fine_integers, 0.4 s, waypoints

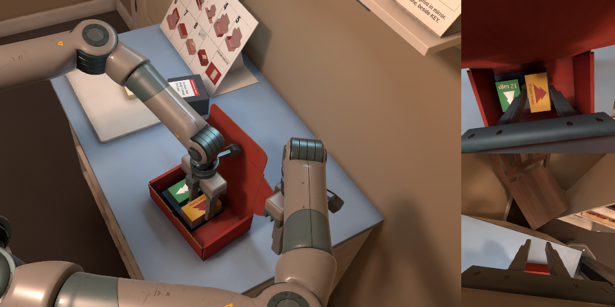R 595 -402 963, -9 -13 -99, -100 5 8, 39. L 579 -139 805, 0 -1 -100, -5 -100 1, 60. Base. Camera 106 -643 1900, 47 42 -78, 74 -67 8
59455,-40227,96328,20617,-21561,516,3948,57932,-13855,80499,31352,-796,-51,6049,0,0,0

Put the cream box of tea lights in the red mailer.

59457,-40245,96313,20654,-21492,510,3948,57880,-11688,88605,31362,-713,-40,6049,3,-6,2
